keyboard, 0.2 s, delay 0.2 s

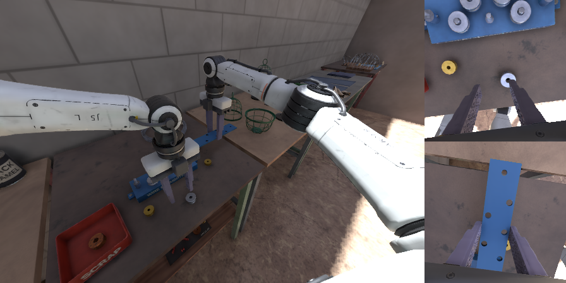R 10 347 506, 0 100 0, 64 0 -77, 50. L -96 385 247, 0 100 -1, 77 1 64, 52. Base. Camera 1307, 0 61 79, 100 0 0

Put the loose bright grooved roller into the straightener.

R> x10 L> d4 f4 w2
